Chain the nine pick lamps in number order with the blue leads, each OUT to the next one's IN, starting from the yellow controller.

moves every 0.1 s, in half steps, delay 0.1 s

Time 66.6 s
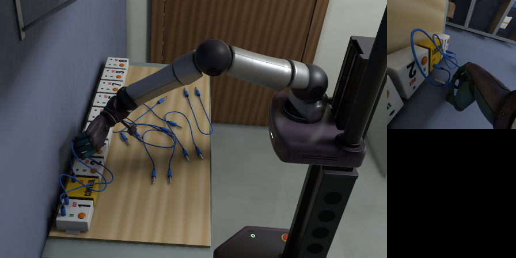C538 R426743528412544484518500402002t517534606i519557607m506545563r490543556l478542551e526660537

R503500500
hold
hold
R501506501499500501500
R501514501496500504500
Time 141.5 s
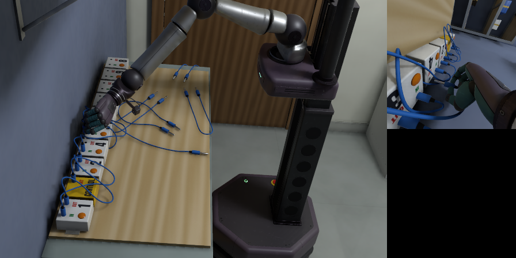C538 R428747562413544479521495402002t517534606i518557608m507545563r490543556l478542550e522668640

R535502470
R519500485
R496498507
R476498525
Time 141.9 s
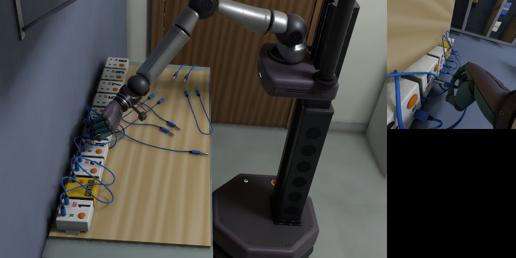C538 R434749556413544479521495402002t517534606i518557608m507545563r490543556l478542550e523667638

R465498536
R464498535
R476498525
hold
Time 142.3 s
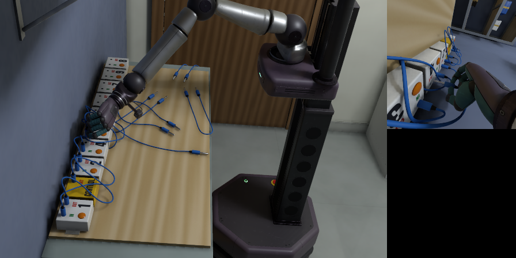C538 R429749560413544479521495402002t517534606i518557608m507545563r490543556l478542550e522669639

hold
hold
hold
hold
R500500503497500500500
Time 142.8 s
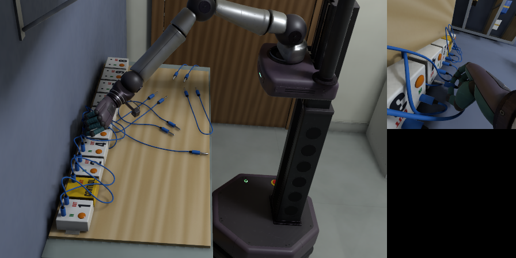C538 R428749562413544479521495402002t517534606i518557608m507545563r490543556l478542550e522669640

R500502503496502502500
R500504503
R501506501
R503510503
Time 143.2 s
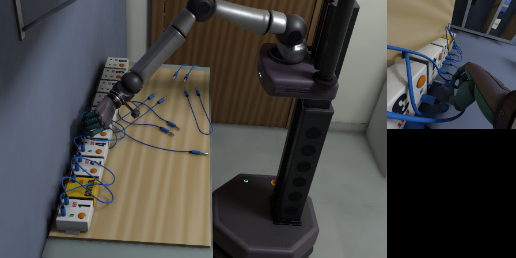C538 R427750562412543479520493402002t517534606i518557608m507545563r490543556l478542550e521670640

R503512503
hold
hold
R503500500
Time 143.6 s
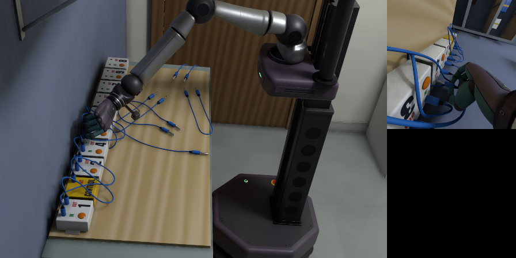C538 R427752562412543479520493402002t517534606i518557608m507545563r490543556l478542550e521672640

hold
hold
hold
R503500503t502514493i503486492m500500501r500499501l501499501
R503502503t503522486i505479485m500500502l501499502
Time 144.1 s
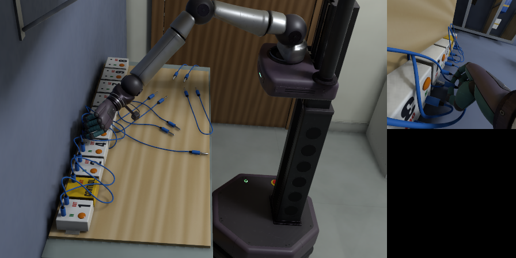C538 R427752562412543479520493402002t517534606i518557608m507545563r490543556l478542550e521672640

R503508503t504526482i506476481m500500501l500500501
R503512503
R501516501t504526482i506475481m500500499r500501499
R501518501t504526482l500500499
